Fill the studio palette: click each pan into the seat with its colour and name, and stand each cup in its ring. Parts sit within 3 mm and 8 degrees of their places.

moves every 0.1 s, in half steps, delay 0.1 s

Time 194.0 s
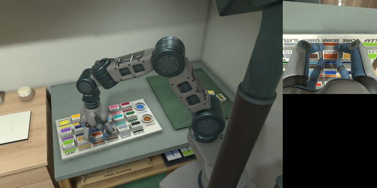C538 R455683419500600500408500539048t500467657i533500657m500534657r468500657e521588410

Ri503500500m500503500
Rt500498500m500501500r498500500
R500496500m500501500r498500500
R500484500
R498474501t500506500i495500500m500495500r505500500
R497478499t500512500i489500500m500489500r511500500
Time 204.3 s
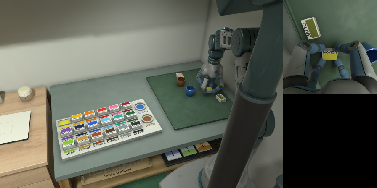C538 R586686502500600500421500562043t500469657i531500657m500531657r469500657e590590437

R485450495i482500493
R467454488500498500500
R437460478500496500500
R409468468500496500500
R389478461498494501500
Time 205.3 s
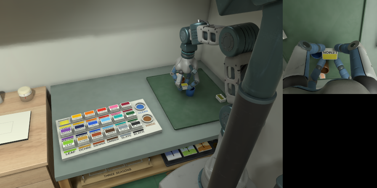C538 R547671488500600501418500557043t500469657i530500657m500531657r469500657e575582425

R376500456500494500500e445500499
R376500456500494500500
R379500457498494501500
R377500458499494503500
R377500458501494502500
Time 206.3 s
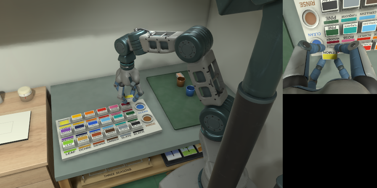C538 R482671464501600500413500549043t500469657i530500657m500531657r469500657e539586425

R379500457501494502500
R377500458501494502500
R377504458e406546491
R379506457500496500500
R379508457501494502500
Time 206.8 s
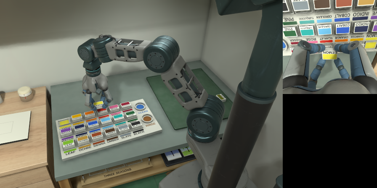C538 R449672452501600500411500545043t500469657i530500657m500531657r469500657e514595423

R379512457501494502500
R393516462501494502500
R412516471501494502500
R440514479
R462510487501498502500
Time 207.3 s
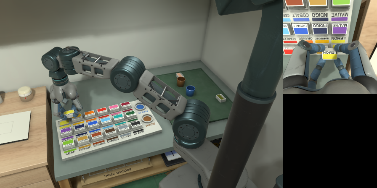C538 R420675442501600500408501540043t500469657i530500657m500531657r469500657e487611417

R483504496
hold
hold
hold
R500500500
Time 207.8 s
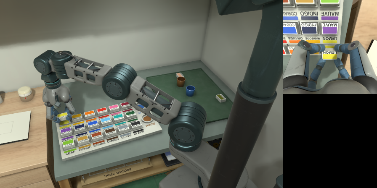C538 R415677440500600500408500539043t500469657i530500657m500531657r469500657e482615415

R500502500
R501514502
R501524502
R501526502500498500500
R500522500
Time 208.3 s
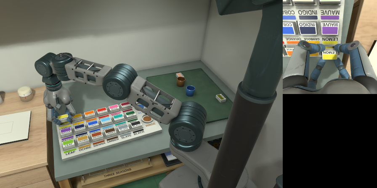C538 R415680440500600500408500539043t500469657i530500657m500531657r469500657e483615415

R499516498
R500510500t500507498i487500495m499486495r514500495
R501504502t500503499i495500498m500495498r505500498
Rt500499500i501500500m500501500r499500500
Rt500497500i503500500m500503500r496500500
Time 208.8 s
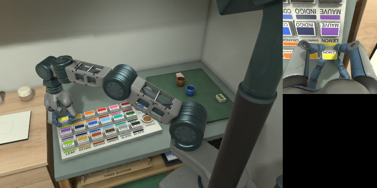C538 R415683440500600500408500538044t500469657i531500657m500532657r468500657e483616415

Rt500496500i504500500m500504500r496500500
R500502500
hold
Ri502500500r499500500
R500496500t500499500i502500500m500501500r499500500
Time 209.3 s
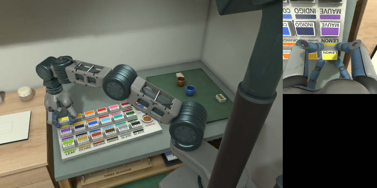C538 R415683440500600500408500538053t500464657i535500657m500536657r464500657e483616416

R500482500m500501500r499500500
R500472500t500505500i494500500m500495500r505500500
R502476499500502500500t500511500i488500500m500489500r511500500
R500486500i488500500m500489500r511500500
Rt500511500i488500500m500488500r511500500
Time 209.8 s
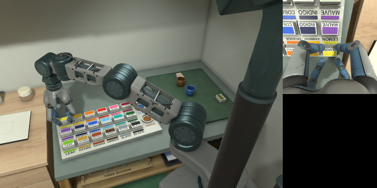C538 R415679440500600500408500539040t500471657i530500658m500530657r470500657e483615415

R500500500t500501500i497500499m500497499r503500499
R502510499t500505498i491500496m500491496r509500496
R502518499t500501500i498500500m500499500r501500500
R500526500t500505499i492500498m500492498r507500498
R498534501t500508497i488500495m500488495r511500495
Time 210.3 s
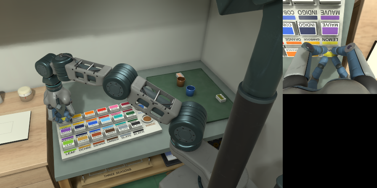C538 R415680440500600500408500539023t500478656i519500656m500521656r479500656e483615415

R498540501t500510496i485500493m500485493r515500493
hold
R491516504i494500497m500494497r506500497
R489498505r504500498
R493484503
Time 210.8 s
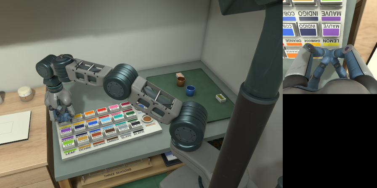C538 R416681440501600500408501539006t500486652i510500652m500511652r490500651e483615415

R498474501
R501474502t500496501i502500500m500501500r497500501
R500482500t500485504i516500504m500515504r484500505
Rt500479504i525500505m500524505r476500505
Rt500482504i523500505m500522505r478500505
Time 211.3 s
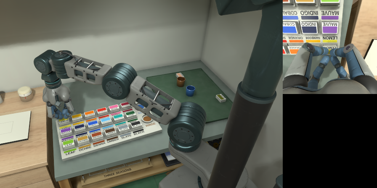C538 R415676440500600500408500539021t500478655i517500654m500518654r482500654e482614415

R500500500t500490501m500514502
hold
R500496500
R500480500i501500500
R503464501t500499500i502500500m500501500r498500500
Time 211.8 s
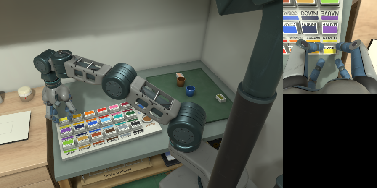C538 R415675440500600500408500539053t500464657i536500658m500536657r464500658e482614414

R515460505500502500500
R533464512500504500500
R564474525500508500500
R594484535500510500500
R614490542498512501500
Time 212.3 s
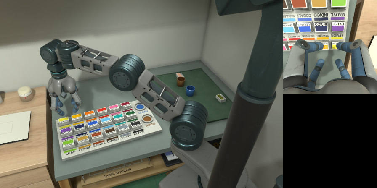C538 R424667444500600501410500543055t500463657i538500658m500537657r463500658e489606416

R621496543498512501500
R625500546499512498500
R627500545499512498500
R627500545499512498500
R627500545497512499500
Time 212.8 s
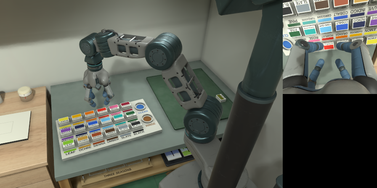C538 R457666456499600501415499553055t500463657i538500658m500537657r462500658e518590422

R625500546497512499500
R625500546499512498500
R625500546499512498500
R625500546500512500500
R625500546500512500500
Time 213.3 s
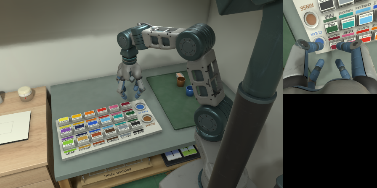C538 R490666469499600500421499562055t500463657i538500658m500537657r462500658e542583424

R625500546499512498500
R623502547499512498500
R625506546499512498500
R625510546500512500500
R625512546500512500500
